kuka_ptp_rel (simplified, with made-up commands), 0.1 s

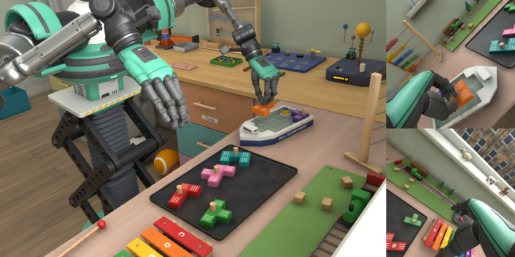R joints 79 55 -50 114 -120 93 -133, 525 -208 290, 0 0 -100, 100 0 0, 96, tips 15 -12 123, 21 106 124, 4 106 125, -13 107 122, -28 104 102. L joints 36 97 -47 129 62 -39 35, 429 319 104, 1 0 -100, -97 23 -1, 7, tips 14 -35 124, 23 -57 125, 6 -57 125, -10 -43 56, -22 -42 51. Torso joints 242. Base. Camera 1032 -653 591, -62 64 -46, 75 66 -8

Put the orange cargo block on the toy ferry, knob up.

L: PTP_REL {A1 -0.52, A2 -0.26, A3 -0.58, A4 -0.49, A5 -0.23, A6 1.34, A7 -0.96}
L: GRIP(0.0)
